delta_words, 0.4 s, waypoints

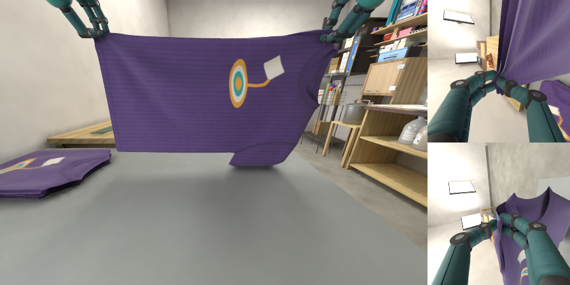R 309 -145 462, -1 48 88, 0 88 -48, 0, tips 0 -8 143, 12 9 144, -12 8 144. L -305 -147 459, -1 47 88, 0 88 -47, 0, tips 0 5 141, 12 -11 146, -12 -11 146. Base. Head 0 20. Camera 282, 0 34 94, 100 0 0

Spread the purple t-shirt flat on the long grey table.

R right 1 down 44 near 47 tipnear 5 open 1t500526484i500480490m500480490 L down 43 near 49 tipnear 5t500478486i500524488m500524488 E500500
